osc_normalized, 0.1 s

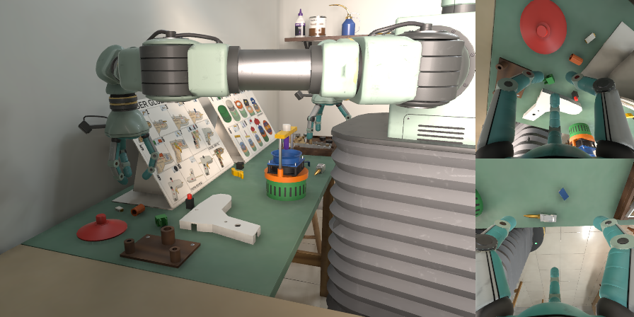R 398 -313 130, 1 0 -100, -31 -95 0, 131, tips 0 -73 146, 63 37 147, -64 36 147. L 616 293 122, -1 -1 -100, 94 -34 0, 41, tips 0 29 147, 25 -14 147, -25 -14 147. Base. Camera -61 838 385, 55 -79 -27, -82 -57 -3

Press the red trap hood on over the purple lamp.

[0.000, 0.000, 0.000, 0.000, 0.000, 0.000, -0.84, 0.000, 0.000, 0.000, 0.000, 0.000, 0.000, 0.000, 0.000, 0.000, 0.060, 0.094, -0.057, 0.000, 0.000, 0.000, 0.42, 0.000, 0.000, 0.000, 0.000, 0.000, 0.000, 0.000, 0.000, 0.000, 0.000, 0.000, 0.000]
